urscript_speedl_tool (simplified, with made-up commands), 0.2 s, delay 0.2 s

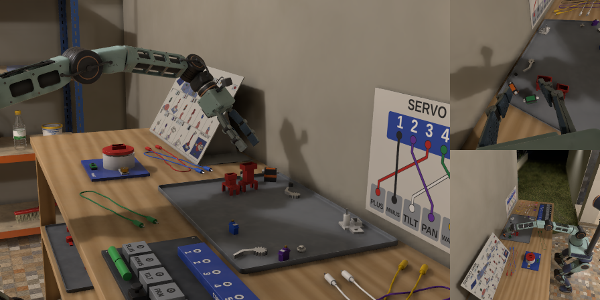R 70 408 1660, 60 72 -35, -49 -1 -87, 69. Base. Camera 540, 0 25 97, 100 -1 0

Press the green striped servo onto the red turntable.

speedl(in_tool([-0.033, 0.000, 0.035, 0.00, 0.00, 0.00]), a=5)
rq_move(128)
set_base([0.000, 0.000, 0.00])
